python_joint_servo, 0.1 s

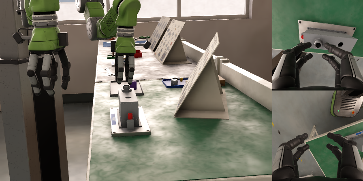R joints 49 -37 96 51 123 144 -23, 316 -471 207, 0 1 -100, -11 99 1, 52, tips 18 -34 147, 18 34 146, -18 34 147, -18 -33 146. L joints -44 -16 53 77 70 -154 -127, 338 -76 143, -6 -4 -100, 53 -85 0, 33, tips 18 25 147, 18 -25 146, -18 -22 146, -18 22 145. Torso joints 788. Base. Camera 844 -1200 412, -37 90 -24, 93 37 -3
right.servo_j([0.859, -0.641, 1.680, 0.891, 2.151, 2.511, -0.394])
right.gripper.move(0.052)
right.move_thumb(0.018, -0.034, 0.147)
right.move_index(0.018, 0.034, 0.146)
right.move_middle(-0.018, 0.034, 0.147)
right.move_ring(-0.018, -0.033, 0.146)
left.servo_j([-0.767, -0.277, 0.930, 1.341, 1.217, -2.687, -2.212])
left.gripper.move(0.033)
left.move_thumb(0.018, 0.025, 0.147)
left.move_index(0.018, -0.025, 0.146)
left.move_middle(-0.018, -0.022, 0.146)
left.move_ring(-0.018, 0.022, 0.145)
torso.move(0.788)
base.move(0.000, 0.000, 0.000)

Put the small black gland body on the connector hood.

right.move_index(0.018, 0.034, 0.147)
right.move_ring(-0.018, -0.034, 0.146)
left.servo_j([-0.653, -0.275, 0.962, 1.316, 1.259, -2.743, -2.270])
left.move_thumb(0.018, 0.024, 0.146)
left.move_index(0.018, -0.024, 0.146)
left.move_middle(-0.018, -0.025, 0.146)
left.move_ring(-0.018, 0.024, 0.146)
